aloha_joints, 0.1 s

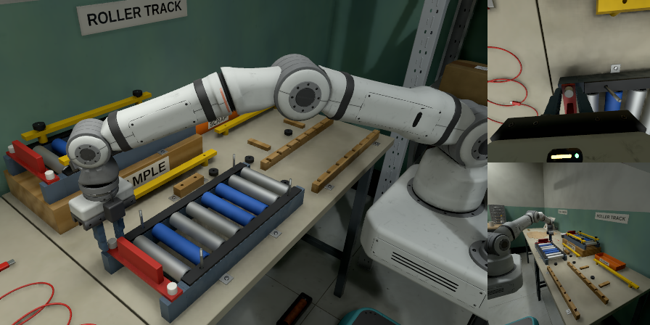R joints -52 68 42 0 71 49, 523 585 76, 0 0 -100, 5 -100 0, 28. Torso joints 539. Base. Camera -51 850 622, 55 -65 -52, -75 -66 2
[-0.902, 1.183, 0.725, -0.002, 1.233, 0.856, 0.26, 0.539, 0.000, 0.000, 0.000]

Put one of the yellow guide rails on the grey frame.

[-0.898, 1.161, 0.735, -0.002, 1.245, 0.834, 0.33, 0.540, 0.000, 0.000, 0.001]
